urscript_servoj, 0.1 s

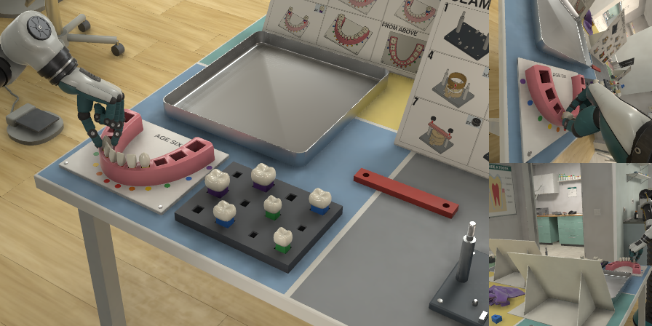R joints 34 -9 64 -49 -93 51, 530 -268 59, -29 -18 -94, 54 -84 0, 5, tips 15 32 124, 16 59 125, 6 45 63, -10 42 56, -22 42 50. Torso joints 412. Base. Camera -440 -964 884, 73 32 -60, 39 -92 -2
servoj([0.5891, -0.1589, 1.1157, -0.8549, -1.6223, 0.8850])
rq_move(243)
set_thumb([0.015, 0.032, 0.124])
set_index([0.016, 0.059, 0.125])
set_middle([0.006, 0.045, 0.063])
set_ring([-0.010, 0.042, 0.056])
set_little([-0.022, 0.042, 0.050])
set_torso([0.412])
set_base([0.000, 0.000, 0.0000])

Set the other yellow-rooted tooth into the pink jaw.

servoj([0.5889, -0.1589, 1.1148, -0.8544, -1.6213, 0.8850])
rq_move(255)
set_thumb([0.015, 0.033, 0.124])
set_index([0.016, 0.058, 0.125])
set_ring([-0.011, 0.043, 0.056])
